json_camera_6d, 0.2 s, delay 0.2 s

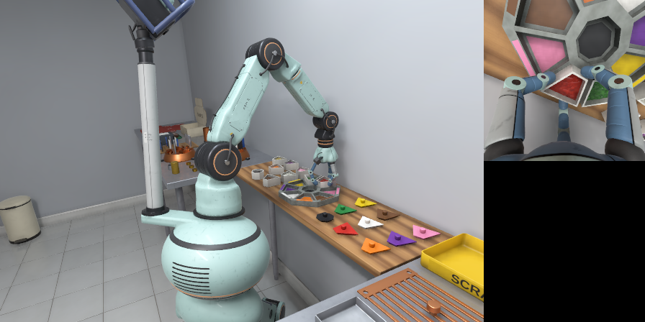R 341 83 1235, 8 95 30, -43 -24 87, 52, tips 0 -24 145, 34 18 146, -35 18 146. Camera 512, -9 -95 -29
{"arm": {"position": [0.341, 0.083, 1.235], "rotation": [-0.897, 0.203, -0.392, -0.434, -0.235, 0.870], "gripper": 0.052, "thumb": [0.000, -0.024, 0.145], "index": [0.034, 0.018, 0.146], "middle": [-0.035, 0.018, 0.146]}}

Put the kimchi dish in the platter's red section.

{"arm": {"position": [0.341, 0.084, 1.236], "rotation": [-0.897, 0.205, -0.391, -0.433, -0.236, 0.870], "gripper": 0.059, "thumb": [0.000, -0.029, 0.145], "index": [0.038, 0.020, 0.146], "middle": [-0.039, 0.020, 0.146]}}
